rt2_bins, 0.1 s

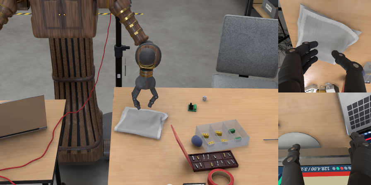R 661 -452 115, 0 0 -100, 0 100 0, 126, tips 0 -75 145, 23 74 147, 0 74 147, -23 74 147. L 525 389 94, 15 -4 -99, 0 100 -4, 35, tips 0 27 145, 23 -25 147, 0 -25 147, -23 -25 147. Camera 1901 248 1085, -83 7 -56, 7 100 3

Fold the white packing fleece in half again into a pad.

0 128 128 128 128 128 128 0 128 128 128 128 128 128 128 128 128 128 128 128 128 130 129 130 127 115 181 128 128 128 128 128 128 128 128 128 128 128 128
